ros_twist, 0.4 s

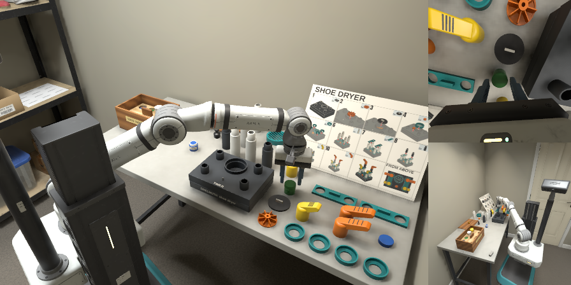R -406 -554 55, 0 -1 -100, 84 54 -1, 45. Base. Camera -858 155 752, 64 -54 -55, -67 -74 -4

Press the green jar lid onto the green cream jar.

twist: {linear: {x: 0.000, y: 0.000, z: 0.003}, angular: {x: 0.00, y: 0.00, z: 0.00}}
gripper: {position: 0.018}
cmd_vel: {linear: {x: 0.000, y: 0.000}, angular: {z: 0.000}}
